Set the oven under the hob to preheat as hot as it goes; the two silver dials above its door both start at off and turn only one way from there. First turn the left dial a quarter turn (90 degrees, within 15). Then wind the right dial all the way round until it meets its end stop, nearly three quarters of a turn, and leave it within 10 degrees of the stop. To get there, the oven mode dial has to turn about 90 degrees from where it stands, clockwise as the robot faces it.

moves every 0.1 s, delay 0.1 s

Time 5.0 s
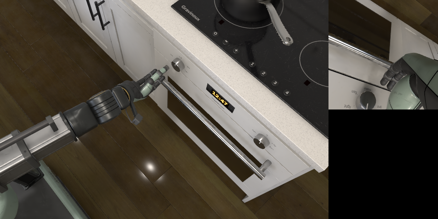C566 R500702369574493567488596524058t515510625i521583626m504583625r488584622e443675316

R527504518t500505500i500495500m500495500r500495500
R522502516m500495500r500495500
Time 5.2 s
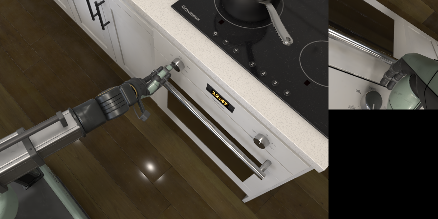C566 R505703373574493567488596524054t515512625i521582626m504581625r488582622e448676320

R515500511t500504500i500495500m500495500r500495500
R509499507t500504500i500495500m500495500r500495500
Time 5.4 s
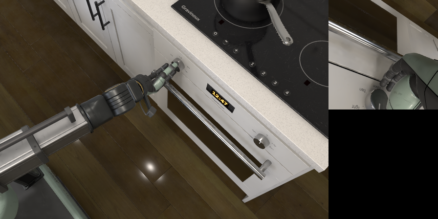C566 R507703375574493567488596524048t515515625i521578626m504578625r488579622e451676322

Rt500504500i500494500m500495500r500495500
Rt500504500i500494500m500495500r500495500
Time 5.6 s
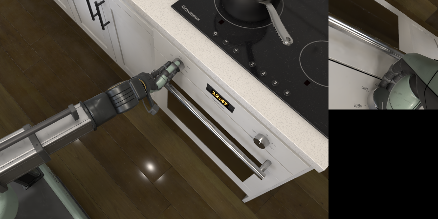C566 R508704376574493567488596524042t515518625i521574626m504574625r488576622e452676323

Rt500504500i500494500m500495500r500495500
Rt500504500i500499500m500495500r500495500
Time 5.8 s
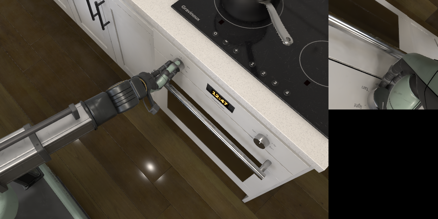C566 R508704376574493567488596524038t515520625i521573626m504572625r488572622e452676323

Rt500505500m500499500r500495500
Rt500506499i500494499m500498499r500494500
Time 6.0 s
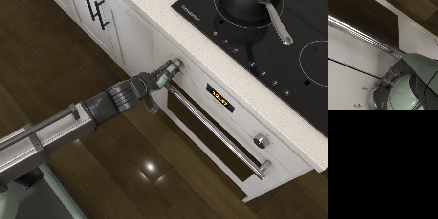C566 R508704376574493567488596524036t515521625i521573626m504571626r488568622e452676323

Rt501520494i499484496m500493497
R501499499500500501500t503531489i499478493m500489496
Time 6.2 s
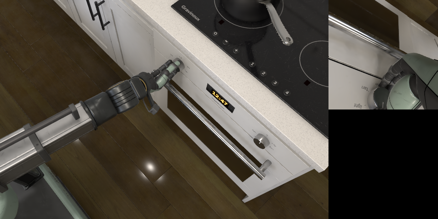C566 R508704376574493567488596524034t515523624i521572626m504571625r488566622e452676323

R500498499503500503500t503533488i499477493m500489496
R500498499507500507500t504533488m501488496r500499500
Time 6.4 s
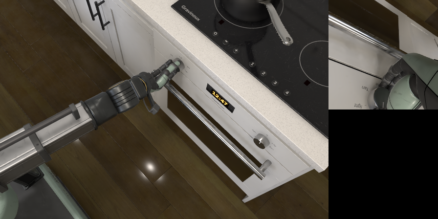C566 R509704376574494567487596524032t515524624i521572625m504570625r488565622e452676323

R500499499516500514500t504533488i499477493
R500499499525500522500t505537486i499475492m501487496
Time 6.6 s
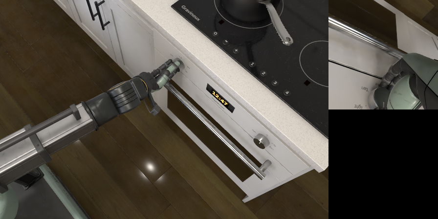C566 R509704376574494567481594530032t513524624i521571625m504571625r488564622e453676322

R499499499535500531500
R499498500542500538500t510537485
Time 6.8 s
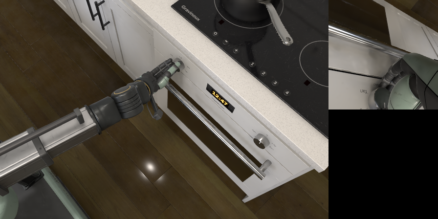C566 R509704376575494565467583545032t510523624i521570625m505571625r488564622e456678319

R499497500546500542500
R500497500548500543500
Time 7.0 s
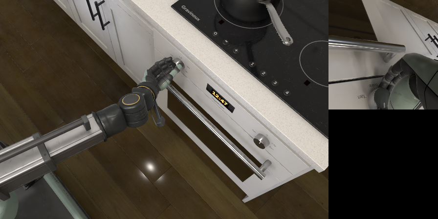C566 R509704376577496564451560563032t513523624i521570625m504570625r488564622e460682315

R500497499548499544500
R500497499547499543500
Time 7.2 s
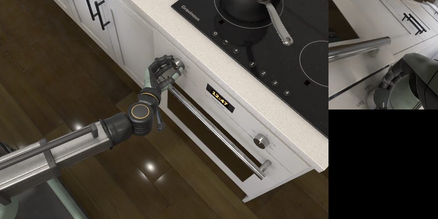C566 R508704376577499563440528575032t516523624i521571625m504569625r488564622e464688312

R501498498541500537500
R500498498533500529500
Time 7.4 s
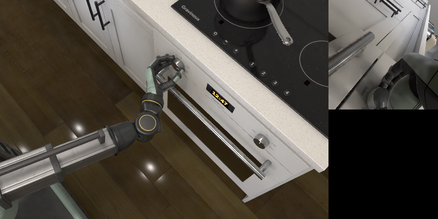C566 R508704376577501564437495577032t514523624i521571625m504570625r488564622e465694311

R500498498521500518500
R500498499511500509500
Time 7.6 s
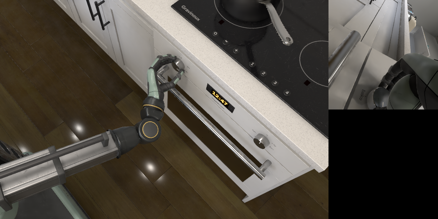C566 R508704376577502564439475575032t515523624i521571626m504570625r488564622e466699311

hold
R500499499
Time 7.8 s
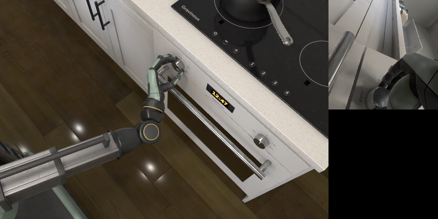C566 R508703376577502564439471574032t516523624i521571626m504570625r488564622e466699311

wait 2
Rt503520495i500487497m500494498
R499499498t501500500i500499500m500499500
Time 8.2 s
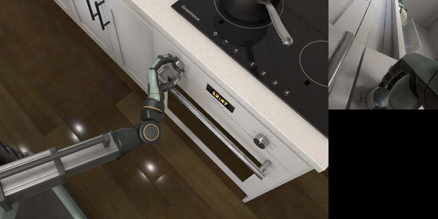C566 R508703376577502564439471574033t516523624i521572626m504570625r488564622e466700311

Rt500499500i500501500m500501500r500501500
R498499496
R494499493499500499500t500500499m500501500r500502500
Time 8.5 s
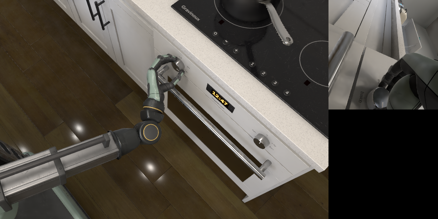C566 R508704376577502564439471574037t515521624i521573626m504572626r488565622e465700311

R490498487497500497500i500501500r500502500
R485498475492500493500t500495500i500504500m500504500r500505500
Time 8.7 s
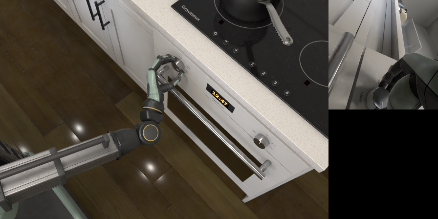C566 R507704374577502564439473574037t516521624i521574626m504572626r488566622e464699310

R484498462486500487500t500492500i500508499m500508499r500511500
R493498446479500481500t500491501i500509500m500510500r500512500
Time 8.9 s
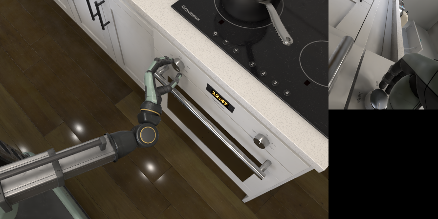C566 R505703371577502564438478575042t515519624i521576626m504574626r488569622e461697305

R506498435473500475500t500493501i500507500m500508500r500513500
R523498429469500472500t500496500i500503500m500504500
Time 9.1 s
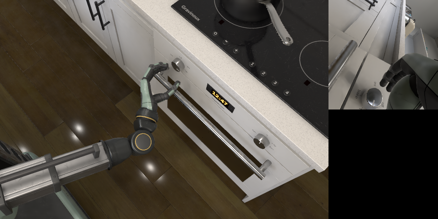C566 R504703362577500563437494577054t515513624i521583626m504581625r488578622e460693297

R534498429467500470500i500500499
R543498432466500469500i500499500
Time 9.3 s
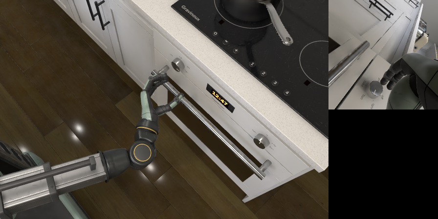C566 R509703348577498564438524575058t515511624i521584625m504584625r488584622e463688288

R549498435465500468500
R553498437465501468500
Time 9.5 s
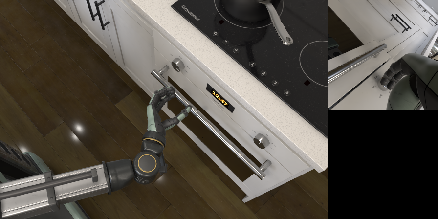C566 R515703340576497564443543570058t515510624i521584625m504584625r488584622e468684281

R555497439465501468500
R557497440466501468500
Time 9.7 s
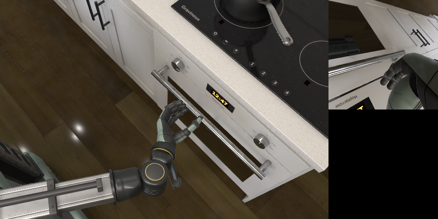C566 R523703330576495565453565560058t515510624i521583626m504584625r488584622e473680276

R558497442466501469500
R556497448469501472500
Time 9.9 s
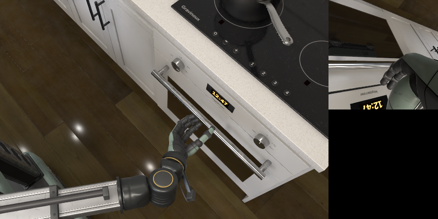C566 R532702321575494566466582546058t515510624i521583626m504584625r488584622e478677272

R551497455473501475500
R543497465479501480500
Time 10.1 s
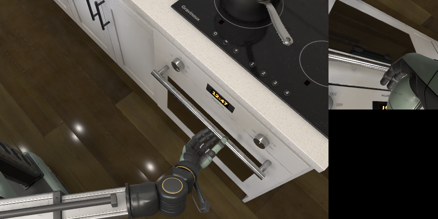C566 R542702313574494567481593530058t515510624i521583626m504584625r488584622e483675268

R534498473484501485500
R524498483490501490500
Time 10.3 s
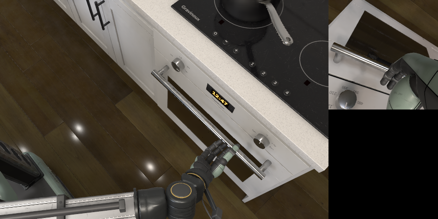C566 R550702306573493568494598517058t515510624i521583626m504584625r488584622e487675266

R516499490493500494500
R509499495
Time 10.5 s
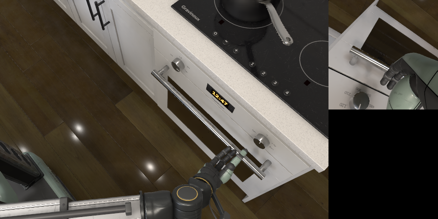C566 R552702304573493568497599513058t515510624i521583626m504584625r488584622e489675266

hold
hold
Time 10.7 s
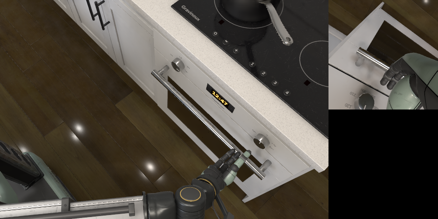C566 R554702304573493569499599511058t515510624i521583626m504584625r488584622e490675266

hold
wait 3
R499499500
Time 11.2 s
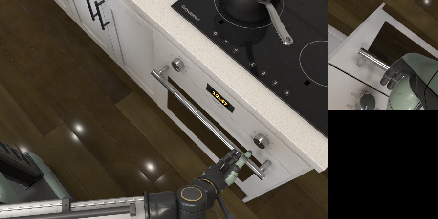C566 R554702304573494568499599511058t515510624i521583626m504584625r488584622e490675266

hold
hold
hold
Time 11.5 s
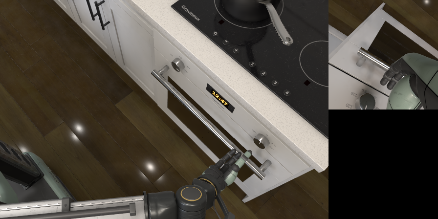C566 R554702304573494568499599511058t515510624i521583626m504584625r488584622e490675266

R508500505
R516502512500501500500
R525503518
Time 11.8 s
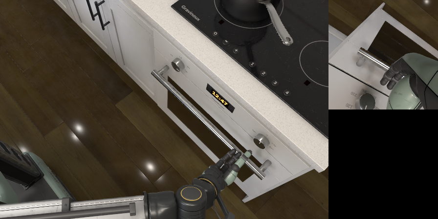C566 R556702305573493568499599511058t515510624i521583626m504584625r488584622e492675267

R527503521t500503500i500499500m500498500r500498500
R525502519t500506500i500495500m500495500r500495500
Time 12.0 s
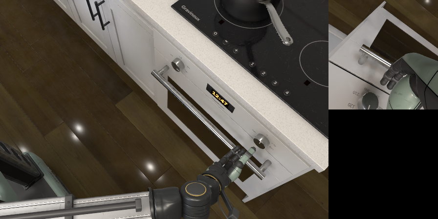C566 R559703308573494568499599511058t515511624i521583626m504584625r488584622e496676271

R520501516
R514500511t500505500i500495500m500495500r500495500
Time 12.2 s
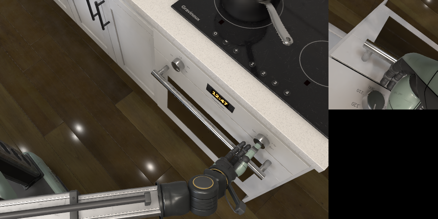C566 R563703311573494568499599511051t516514624i521580626m504580625r488581622e500676273

R508499507t499504500i500495500m500495500r500495500
Ri500495500m500495500r500495500
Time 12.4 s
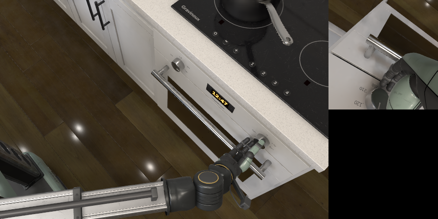C566 R566704314573494568499599511044t515517624i521577626m504577625r488577622e502676275

Rt500503500i500494500m500495500r500495500
Rt500503500i500494500m500495500r500494500
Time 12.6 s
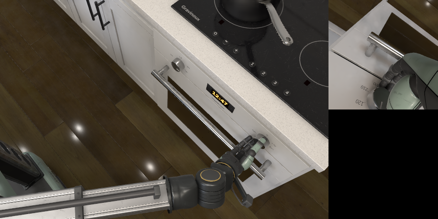C566 R566704314573494568499599511040t515519624i521574626m504573625r488574622e502676275

Rt500503500i500499500m500495500r500495500
Rt500504500m500495500r500494500
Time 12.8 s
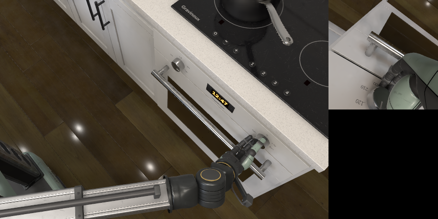C566 R566704314573494568499599511037t515520624i521573626m504571625r488570622e502676275

Rt500506499i500494498m500499499
Rt502519496i499485497m500495498r500497500
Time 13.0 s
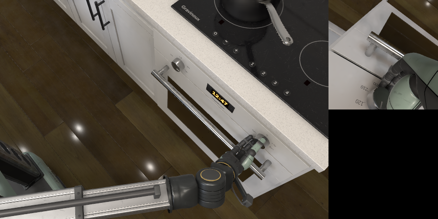C566 R566704314573494568499599511035t515521624i521573626m504570626r488567622e502676275

R501498499501500500500t502527492i499481495m500492497
R500498499504500502500
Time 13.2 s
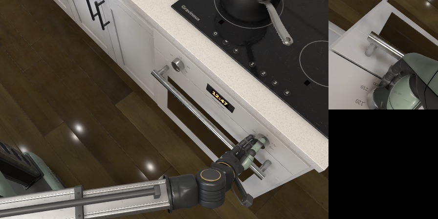C566 R566704314573494568499599511033t515523624i521572625m504570625r488566622e502676275

R500499499508500507500t503527492i499480495m500491498r500498500
R500499499517500515500t503528491m501490497
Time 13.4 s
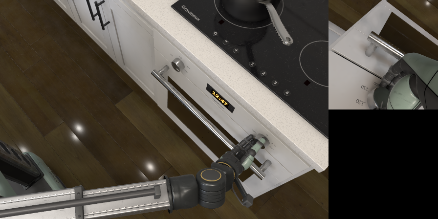C566 R566703314573493568498599513033t514523624i521572625m504570625r488565622e503676274

R500499500527500524500t504530490i499479494m501489497
R499498500537500533500t506534488i499477493m501488496
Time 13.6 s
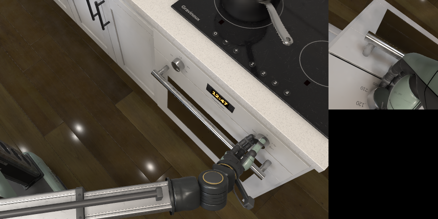C566 R566704314574494566485596525032t511523624i521571626m504570625r488564622e505677272

R499498501545500540500t509537485i499476492m500487495
R499498500549500544500t509537485
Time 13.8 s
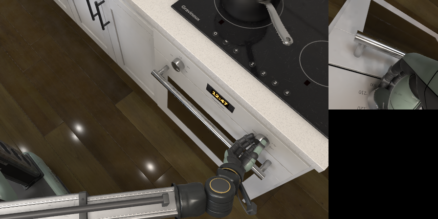C566 R566704314576494565471587541032t512523624i522570626m504570625r488564622e510679268

R499498500551499546500t509537485
R500498500552499546500
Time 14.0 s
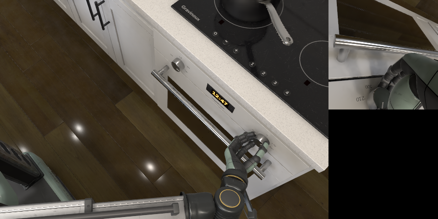C566 R566704314577496563452563562032t512523624i523570626m504569625r488564622e515683263

R500498500552499546500
R500498499552500546500
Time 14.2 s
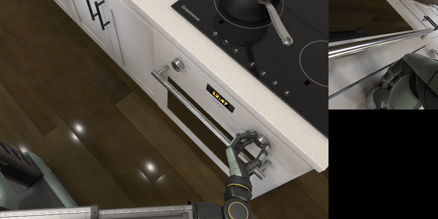C566 R566703314578499563438519576031t513523624i523570626m504569625r488564622e519690260

R500498500552500546500
R500498500552500547500
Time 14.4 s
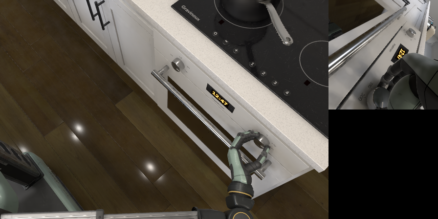C566 R566703314578501563438490577031t514523624i523570626m504569625r488564622e520699259

R500498500552500546500
R500499500552500546500
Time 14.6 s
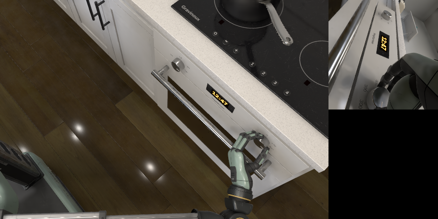C566 R566703314577505564449445566031t514523624i523570626m504569625r488564622e519706260

R500499500552500546500
R500499500552500547500t509538485i497476492m501489497
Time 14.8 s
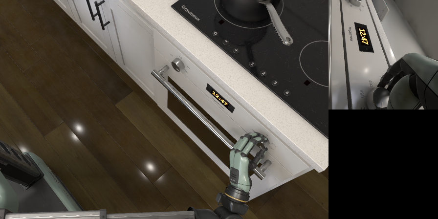C566 R566703314576506565462423551031t514523624i523570625m504569625r488564622e515713264

R500498500552500547500
R500499500552500547500
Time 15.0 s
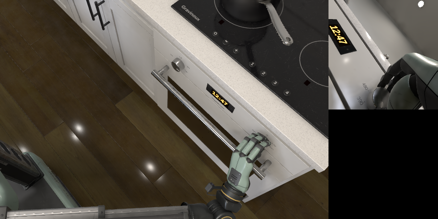C566 R566703314574507567485405526032t515523624i522570625m504568625r488564622e510718268

R499499500551500547500
R500499500551501548500
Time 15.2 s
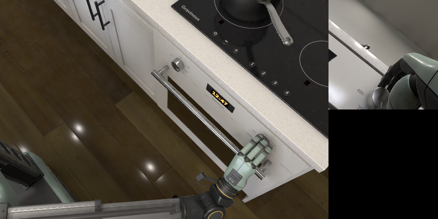C566 R566703313572507569511401498032t515522624i522570625m504568625r488564622e505719274

R499499501551501548500
R499499501552501548500
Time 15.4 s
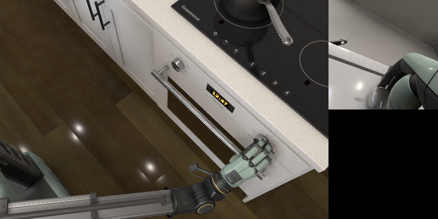C566 R567704313570506571542416465032t517522624i522570625m504568625r488564622e498717280

R499498501551500546500
R499499501547500543500
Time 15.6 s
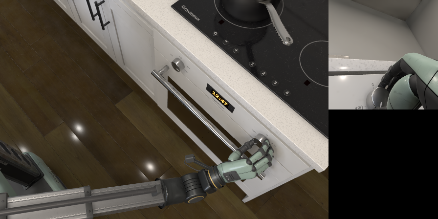C566 R566704313569504572561443445032t515522624i522570625m504568625r488564622e493712285

R499498501541500538500
R499498501533500531500
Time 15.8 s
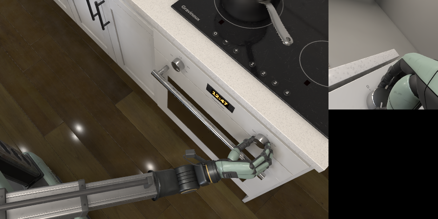C566 R566704314568501573571474434032t515522624i522570625m504568625r488564622e490706288

R499498501527499525500
R499498501520499519500
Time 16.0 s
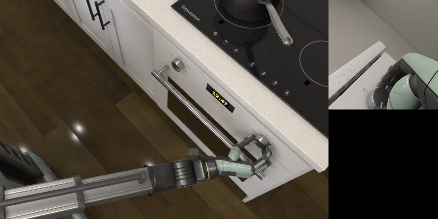C566 R566704314568500573573491432032t516522624i522570625m504568625r488564622e488702289

R499497501516499514500
R500498500510500509500
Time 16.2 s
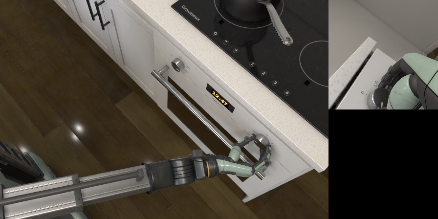C566 R566704314568499573573507432032t512523624i522570625m504569625r488564622e488699289

hold
R500499500t514538485m500487496
